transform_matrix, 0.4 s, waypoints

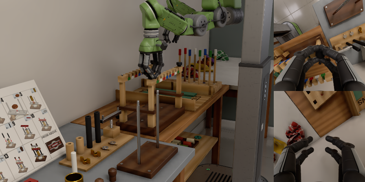R 504 -346 1038, 1 3 -100, 56 83 3, 33, tips 18 -25 146, 18 25 147, -18 24 146, -18 -25 147. L 178 597 1019, 1 -1 -100, 45 90 0, 0, tips 20 4 146, 18 -5 147, -18 -5 145, -18 5 145. Base. Camera -407 1739 1301, 48 -84 -26, -87 -49 -2
right matrix: -0.827 0.562 0.014 0.504 0.562 0.827 0.032 -0.346 0.006 0.034 -0.999 1.038; gripper: 0.033; thumb: 0.018 -0.025 0.146; index: 0.018 0.025 0.147; middle: -0.018 0.024 0.146; ring: -0.018 -0.025 0.147
left matrix: -0.895 0.446 0.008 0.178 0.446 0.895 -0.007 0.597 -0.011 -0.002 -1.000 1.019; gripper: 0.000; thumb: 0.020 0.004 0.146; index: 0.018 -0.005 0.147; middle: -0.018 -0.005 0.145; ring: -0.018 0.005 0.145
base: 0.000 0.000 0.000

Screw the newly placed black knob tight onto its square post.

right matrix: -0.829 0.559 0.014 0.504 0.559 0.828 0.031 -0.346 0.005 0.033 -0.999 1.038; middle: -0.018 0.023 0.147; ring: -0.018 -0.024 0.147
left matrix: -0.192 0.981 0.006 0.178 0.981 0.192 -0.010 0.596 -0.011 0.004 -1.000 1.018; thumb: 0.019 -0.022 0.129; index: 0.018 0.034 0.118; middle: -0.018 0.028 0.121; ring: -0.018 -0.030 0.121
